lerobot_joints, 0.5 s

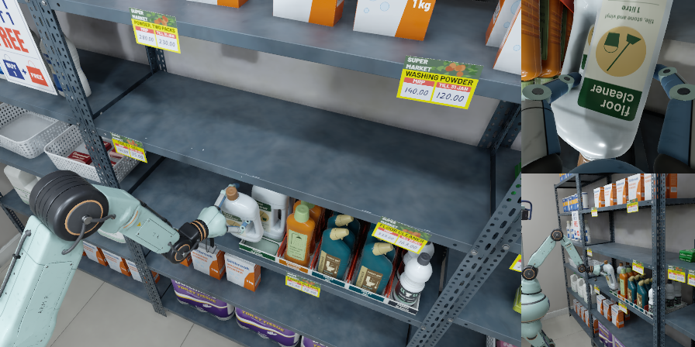R joints 15 31 121 0 -52 -71, 630 -172 199, 93 -26 -26, 33 90 29, 114, tips 0 -50 147, 63 36 146, -60 39 145. Torso joints 313. Base. Camera -35 -557 1071, 66 30 -69, 42 -91 0
{"j1.pos": 14.8, "j2.pos": 30.6, "j3.pos": 121.4, "j4.pos": 0.3, "j5.pos": -51.8, "j6.pos": -71.4, "grip.pos": 80, "thumb_x.pos": 0.0, "thumb_y.pos": -50.4, "thumb_z.pos": 146.7, "index_x.pos": 62.9, "index_y.pos": 36.0, "index_z.pos": 146.4, "middle_x.pos": -60.2, "middle_y.pos": 38.6, "middle_z.pos": 145.4, "t1.pos": 313.1, "forward.pos": 0.0, "left.pos": 0.0, "turn_left.pos": 0.0}

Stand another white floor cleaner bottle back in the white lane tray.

{"j1.pos": 7.9, "j2.pos": 28.6, "j3.pos": 118.8, "j4.pos": 8.9, "j5.pos": -42.5, "j6.pos": -78.1, "grip.pos": 69, "thumb_x.pos": 0.0, "thumb_y.pos": -36.0, "thumb_z.pos": 145.5, "index_x.pos": 55.3, "index_y.pos": 31.2, "index_z.pos": 148.1, "middle_x.pos": -58.4, "middle_y.pos": 31.9, "middle_z.pos": 146.8, "t1.pos": 313.4, "forward.pos": -0.1, "left.pos": -0.1, "turn_left.pos": 0.0}
